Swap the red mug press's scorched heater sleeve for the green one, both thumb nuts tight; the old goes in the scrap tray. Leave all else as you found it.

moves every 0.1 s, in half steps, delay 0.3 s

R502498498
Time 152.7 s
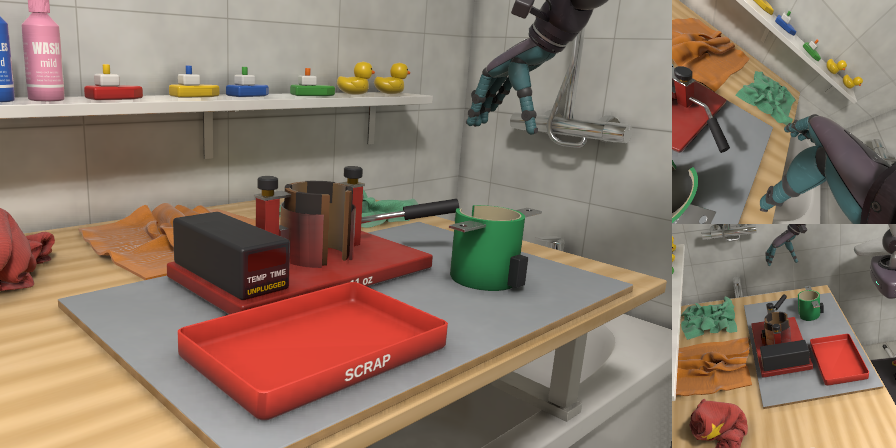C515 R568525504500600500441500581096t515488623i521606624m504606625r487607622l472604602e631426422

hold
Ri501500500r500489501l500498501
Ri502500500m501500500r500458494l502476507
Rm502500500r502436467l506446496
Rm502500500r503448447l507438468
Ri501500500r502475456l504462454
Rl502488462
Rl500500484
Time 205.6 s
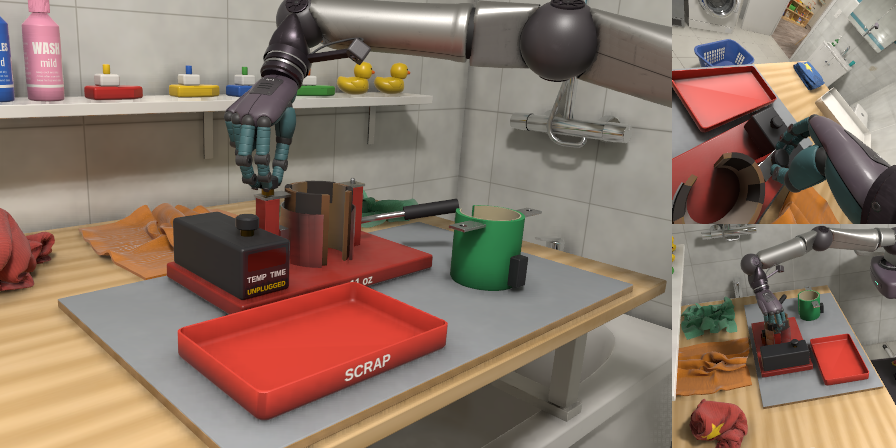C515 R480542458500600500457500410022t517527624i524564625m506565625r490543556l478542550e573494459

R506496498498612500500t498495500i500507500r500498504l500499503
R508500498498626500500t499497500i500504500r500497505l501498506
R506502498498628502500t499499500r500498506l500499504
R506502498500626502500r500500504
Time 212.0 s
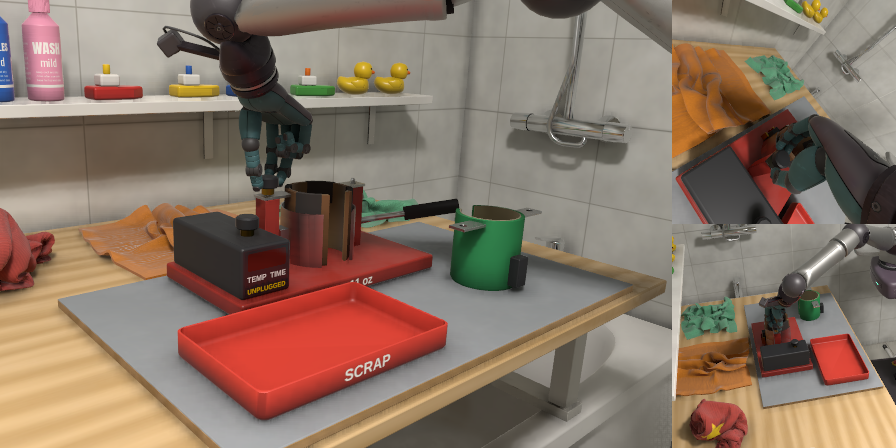C515 R479542459500600500540500592027t515525624i524566625m507566626r490540566l478539559e557477416

R506496498500368500500t500514496m500492497r500500497l500500498
R506496498500366500500t499516495i499495498l500500498e584432572
R504496498500366502500r500500497l500501498
R504498500498370502500t498514496r500501497l501501498
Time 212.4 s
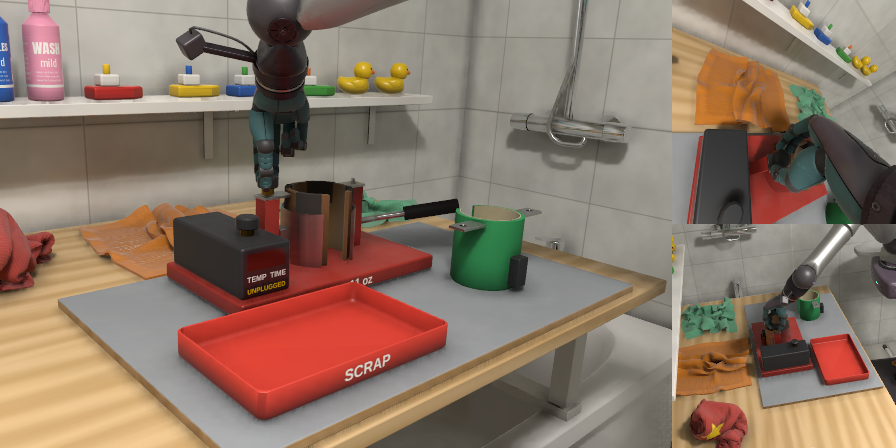C515 R479542458501600500480500598022t517528624i523565625m506565625r490540562l479539557e568459418

R504498500500376502500t497514496l500501498
R504498500500380502500
R502496502500382502500m500491497r500501498l500500498
R502496502498382502500
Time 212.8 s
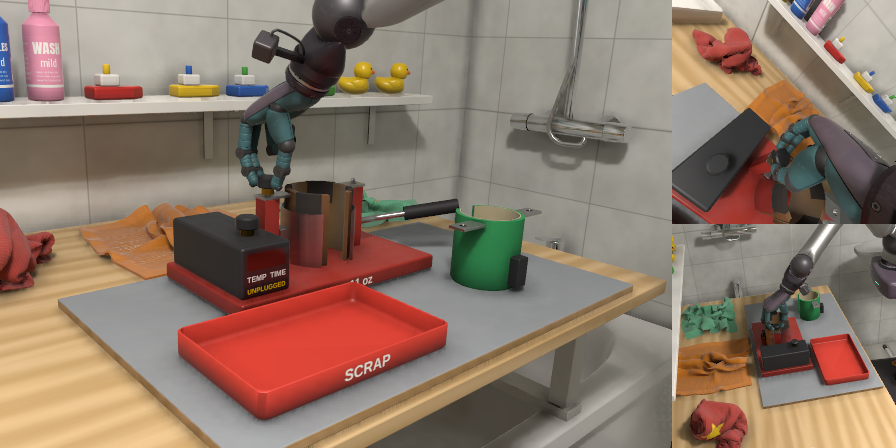C515 R480542458501600500418501558022t517529624i523565624m506565625r490540559l479540554e581450431

R502494504496380502500
R502494506496376502500i500495499r499501499l500501499e492660602
R502494506496370502500
R502494506496372502500
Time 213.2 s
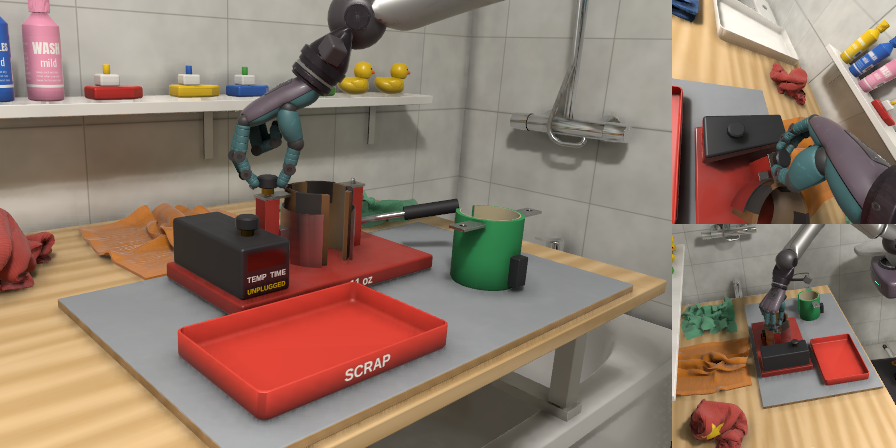C515 R480542458502600502401502486022t515528624i523564624m505565625r490541557l479541552e591466461

R502496504496384502500
R502496504496406500500t496516495i499496499m500493497r500501499
R502496502496440500500
hold
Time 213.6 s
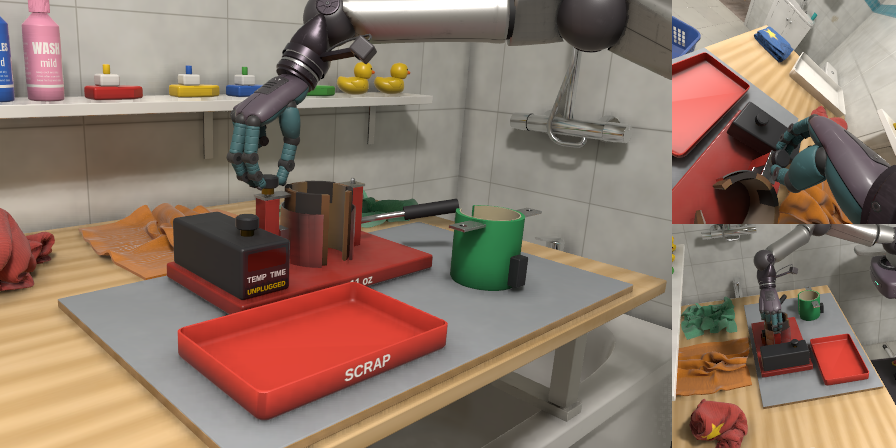C515 R480542458501600502429502430022t517527624i524564624m506564625r490542556l478542551e586484468

hold
hold
Rt494515495
Rt494514496m500494498
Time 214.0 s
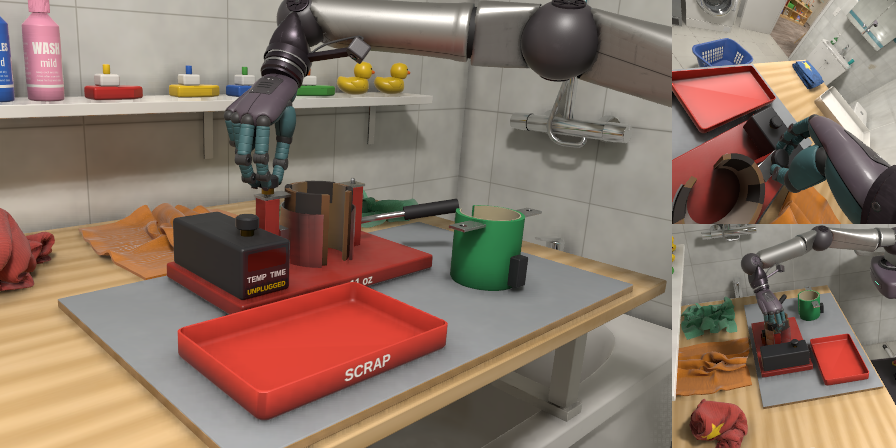C515 R480542458500600501456500410022t517528624i524564625m506564625r490543556l478542551e573494460

Rt497506498i500498499m500497499
R502496502498504500500t501500500i500501500m500501500
R500496502500522500500t501497500i500503500m500502500
R502496502500550500500t500496500i500505500m500504500
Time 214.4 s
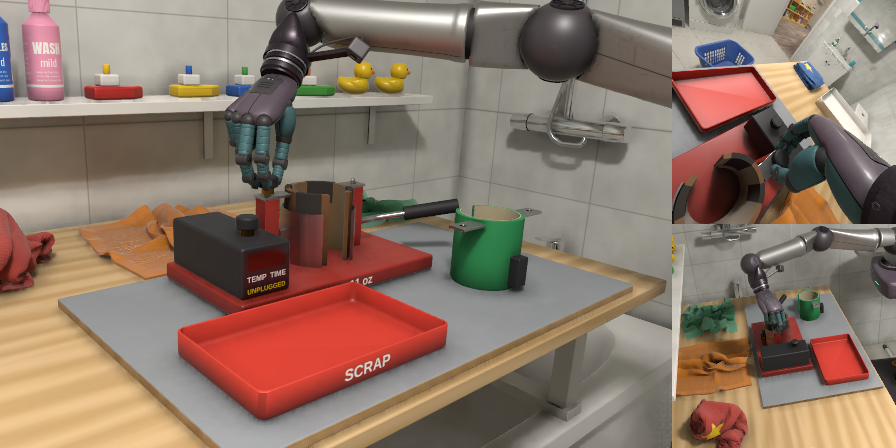C515 R480542458500600500457500410022t516528624i524564625m506565625r490543556l478542551e573494459

R506498500500582500500t499495500i500506500m500506500r500499502l500499501
R508498498498606500500t498496500m500505500r500498506l501498505e601418554
R508500498498622500500t498498500i500502501r500499505l500499504e589396522
R506500498498628502500i500501501m500502500r500498504l500499503
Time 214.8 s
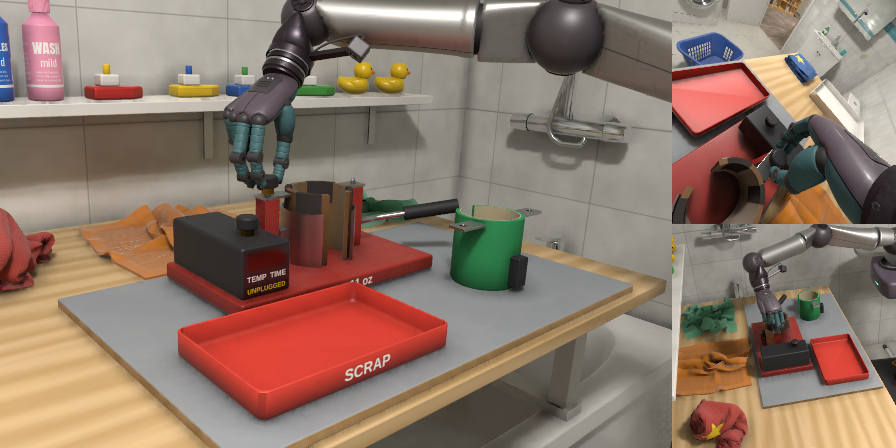C515 R479541459500600501443501418030t517524624i524568625m506568625r490543556l478542551e576492462

R504502498500626502500r500499505l500500502
R504502498500622502500
R504500500500620502500r500501503l501500502
R504496502500618502500r500500502
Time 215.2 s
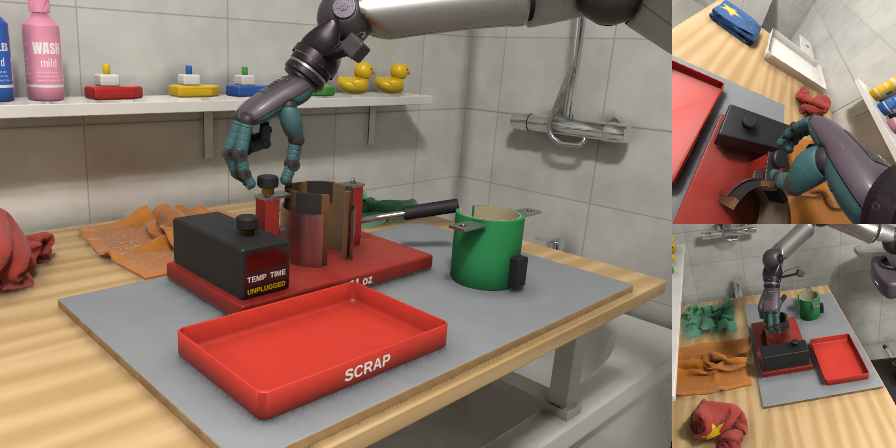C515 R479542458501600501402502480037t515521624i524572626m506572625r490540562l478540556e591469464

R502490504502620504500r500500501l500500502e440436337
R502488506502624504500l500500502
R500488504504630502500
R500490504504634502500
